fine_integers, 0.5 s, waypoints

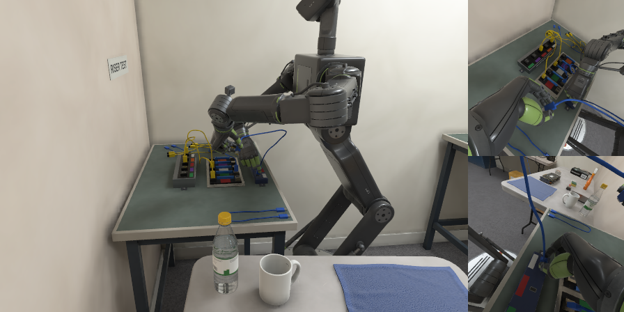R 273 28 53, -34 -1 -94, 1 100 -1, 0, tips 16 39 124, 17 58 125, 7 45 62, -10 43 56, -22 42 51. L 381 170 203, -64 -35 -68, -71 60 37, 12, tips 15 -31 125, 24 -57 126, 6 -59 125, -10 -43 56, -22 -42 51. Base. Camera 500 1186 553, -10 -93 -35, -99 11 -1
27275,2839,5264,-234,-27992,173,0,1618,3905,12410,1658,5816,12523,661,4540,6237,-1047,4335,5561,-2190,4165,5096,38053,16957,20290,11359,-20251,-178,1213,1451,-3093,12477,2410,-5728,12567,586,-5884,12484,-1024,-4279,5591,-2205,-4222,5062,0,0,0

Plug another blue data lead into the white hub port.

27275,2770,7639,-246,-27983,188,0,1690,4906,12084,1782,4823,12196,659,4540,6225,-1072,4371,5532,-2144,4160,5097,38062,16955,20292,11358,-20246,-177,0,1673,-4645,12058,2201,-4849,12241,574,-5335,12272,-1060,-4227,5577,-2166,-4222,5050,-12,-4,1
